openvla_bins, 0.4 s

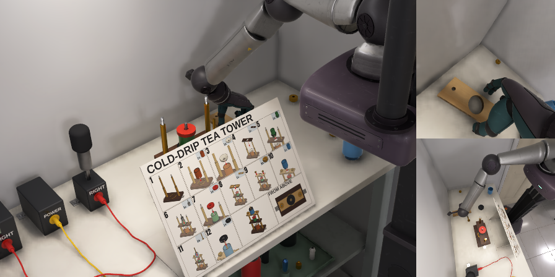R 78 -47 1996, 5 81 59, 77 -40 49, 75, tips 15 3 124, 24 92 125, 6 94 125, -10 40 66, -21 39 60. Base. Camera 1170, -5 -81 -59

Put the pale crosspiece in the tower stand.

128 131 131 128 128 128 190 128 128 128 128 126 128 128 126 128 128 128 128 128 128 128 128 128 128
